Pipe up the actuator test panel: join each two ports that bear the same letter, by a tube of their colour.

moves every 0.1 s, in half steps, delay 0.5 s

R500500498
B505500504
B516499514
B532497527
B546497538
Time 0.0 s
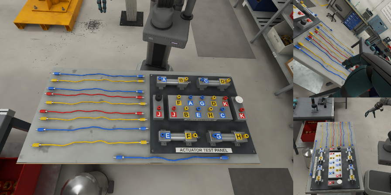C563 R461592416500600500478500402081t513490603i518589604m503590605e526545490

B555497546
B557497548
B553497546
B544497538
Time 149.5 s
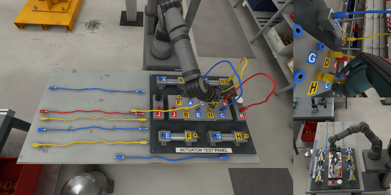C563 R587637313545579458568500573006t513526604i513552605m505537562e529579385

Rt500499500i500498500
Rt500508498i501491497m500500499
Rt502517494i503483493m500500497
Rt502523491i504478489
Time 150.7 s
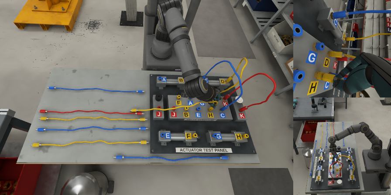C563 R587637313545579458568500573000t513531604i514545605m505537557e529580385

hold
Rt504523490m500501498
hold
hold
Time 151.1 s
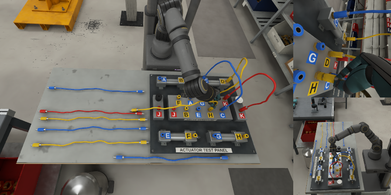C563 R587638314546578458568500573000t512531604i514545605m506537555e528580384

R500520494
R500524494
R500528494
R500528494
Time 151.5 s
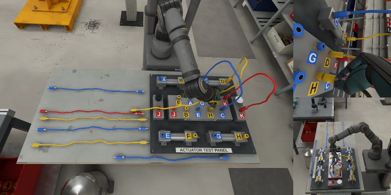C563 R587638314546578458568500573000t511532604i514545605m506538553e528580384

R498526496
R498528494
R496530492
R496526492
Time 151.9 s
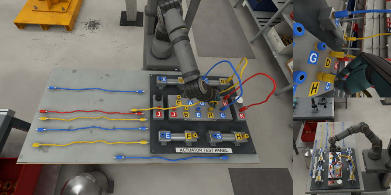C563 R588639313546578458568500573000t511532604i514545605m506538552e528580384

R496514494
R498502496
R498492498
R498484498
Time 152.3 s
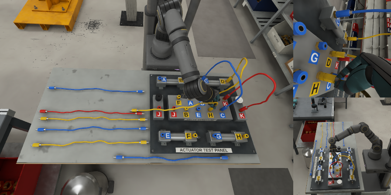C563 R588639313546578458568500573000t510532604i514545605m506538552e528580384

R496484500
hold
R496490502
R496490502
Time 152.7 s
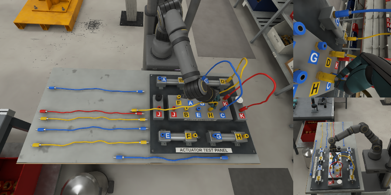C563 R588639313545579458568499573000t510532604i514545605m506538552e528580384

hold
R498498502
hold
Ri504478489
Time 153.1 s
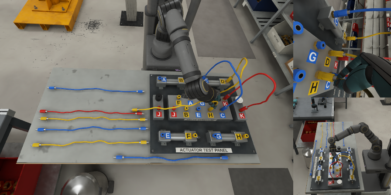C563 R588638313545579458568500573000t512533604i514544605m506538552e529580384

hold
R498498500
Ri504478488
hold
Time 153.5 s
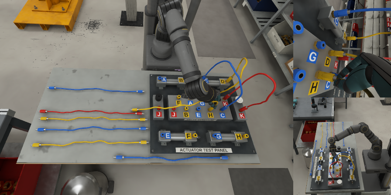C563 R588638313545579458568500573000t512533604i514544605m506538552e529580384

Rt503522490
hold
Rt503519492i503482491m500500501
Rt502506497i501495497m500499505
Rt501493500i499509500m500499507
Rt500489501i498513500m500501506
Rt500488501i498514500m499501505
Rt500493501i499508501m499500504
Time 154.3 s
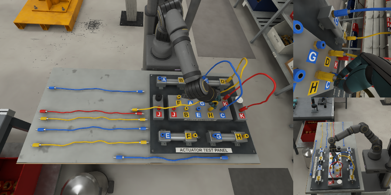C563 R588638313545579458568500573000t512533604i514543605m506538553e529580384

Rt501498500i500502500m500500502
Rm500499501
R490484508i500499500m500499501
R477460519500502500500
